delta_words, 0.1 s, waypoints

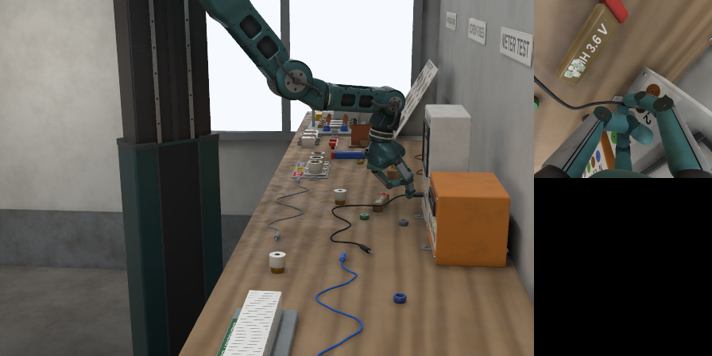R 343 498 1711, 48 87 -6, 87 -49 -11, 16, tips 0 30 106, 9 5 149, -9 5 149. Base. Camera 1398, 0 25 97, 100 2 0

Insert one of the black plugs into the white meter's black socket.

R right 22 up 2 near 3 tipright 1 open 2t500500501i481489487m518489487 B500500500
